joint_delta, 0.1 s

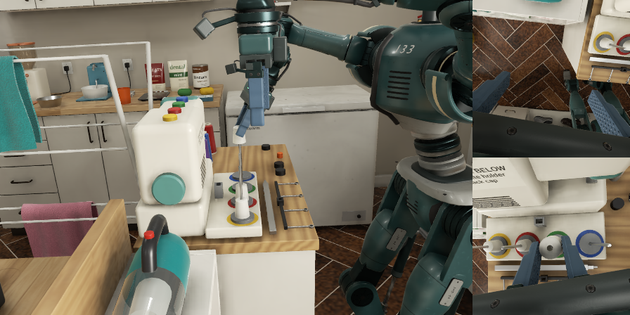R joints 110 25 -104 108 -103 75 84, 494 -51 196, 47 2 -88, 4 -100 0, 29. L joints 133 43 -121 77 -61 97 -167, 501 306 328, 0 0 -100, -26 -96 0, 110. Torso joints 439. Base. Camera 618 960 480, -10 -94 -33, -99 13 -5

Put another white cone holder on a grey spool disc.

R493498482506484485513494 L499501500502499498501500 T501 B500500500
